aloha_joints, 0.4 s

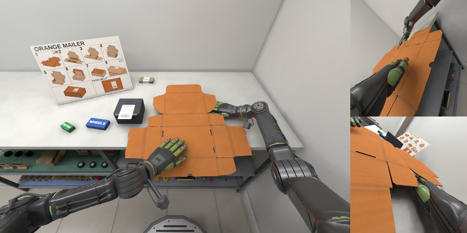R joints 42 23 -13 49 81 -68 -76, 619 -223 756, 18 31 -93, 50 79 36, 29, tips 55 104 74, 27 143 97, 5 153 102, -18 145 97, -40 123 85. L joints 24 39 -67 132 1 -62 40, 352 24 779, 27 -11 -95, -73 63 -28, 29, tips 55 -104 74, 27 -143 97, 4 -153 102, -18 -145 97, -40 -123 85. Torso joints 368. Base. Head 0 47. Camera 102 -1 1337, 68 0 -73, 0 -100 0
[0.419, 0.673, -1.169, 2.306, 0.010, -1.082, 0.706, 0.31, 0.055, -0.104, 0.074, 0.027, -0.143, 0.097, 0.004, -0.153, 0.102, -0.018, -0.145, 0.097, -0.040, -0.123, 0.085, 0.738, 0.395, -0.229, 0.849, 1.414, -1.182, -1.318, 0.31, 0.055, 0.104, 0.074, 0.027, 0.143, 0.097, 0.005, 0.153, 0.102, -0.018, 0.145, 0.097, -0.040, 0.123, 0.085, 0.368, 0.000, 0.000, 0.000, 0.000, 0.819]

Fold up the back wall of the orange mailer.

[0.337, 0.576, -1.093, 2.198, -0.139, -1.089, 0.853, 0.30, 0.055, -0.104, 0.074, 0.027, -0.143, 0.097, 0.004, -0.153, 0.102, -0.018, -0.144, 0.097, -0.040, -0.123, 0.085, 0.737, 0.396, -0.230, 0.851, 1.414, -1.183, -1.316, 0.31, 0.056, 0.104, 0.075, 0.027, 0.143, 0.097, 0.005, 0.153, 0.102, -0.018, 0.145, 0.098, -0.040, 0.123, 0.085, 0.368, 0.000, 0.000, 0.000, 0.000, 0.819]
